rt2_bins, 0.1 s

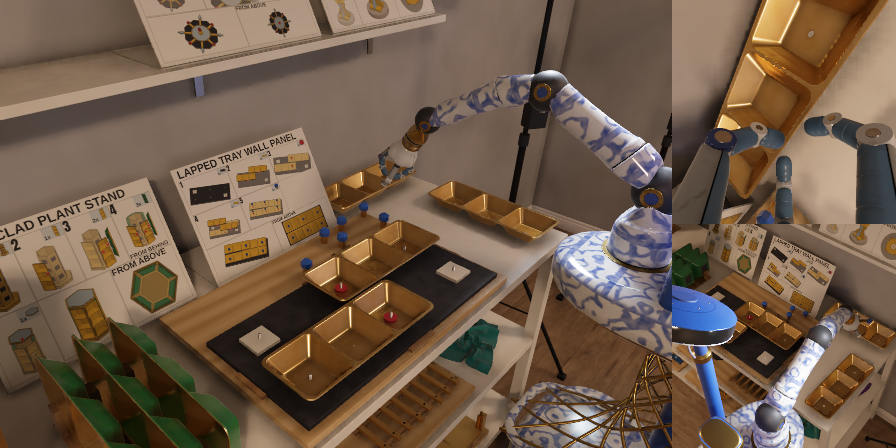R 778 75 83, 53 1 -85, -85 -1 -53, 32, tips 0 -8 134, 27 16 138, -28 16 139. Base. Camera -184 1306 810, 60 -63 -50, -72 -69 1

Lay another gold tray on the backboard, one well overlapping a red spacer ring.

0 128 128 128 128 128 128 188 128 128 128 129 128 129 127 129 129 128 128 128
